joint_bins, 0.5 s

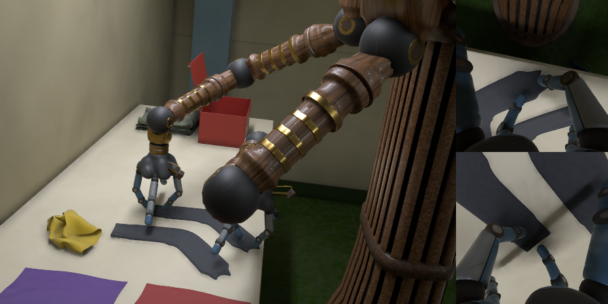R joints 36 62 -104 94 60 -79 60, 631 -96 27, -1 0 -100, 100 7 -1, 39, tips 0 -30 179, 146 0 158, 0 29 179, -144 0 159. L joints 41 55 -126 128 41 -89 66, 330 37 28, 0 0 -100, -83 56 0, 39, tips 0 30 179, 146 0 158, 0 -29 179, -146 0 158. Torso joints 453. Base. Camera 330 1268 739, 6 -94 -35, -99 -10 9

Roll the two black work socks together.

127 126 127 125 126 130 127 45 128 132 128 128 128 128 128 125 128 128 128 128 128 127 126 124 126 131 127 46 128 124 128 128 128 128 128 132 128 128 128 128 128 128 128 128
